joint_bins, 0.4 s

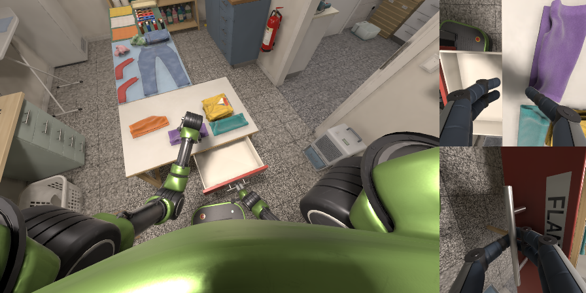R joints -29 -37 98 -3 -53 19, 278 -152 720, 74 16 -66, 64 14 75, 0, tips 0 -3 143, 12 2 144, -12 1 144. L joints -23 11 100 -20 -78 -149, 554 58 941, -3 0 -100, 99 17 -3, 41, tips 0 29 145, 12 -28 147, -12 -28 147. Torso joints 698. Base. Head -9 63. Camera 96 -11 1683, 45 -7 -89, -15 -99 0

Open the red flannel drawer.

121 125 131 128 123 134 0 128 128 128 128 128 128 128 128 128 128 128 128 128 128 128 82 128 128 128 128 128 128 128 128 128 128 128 128 128 128 128
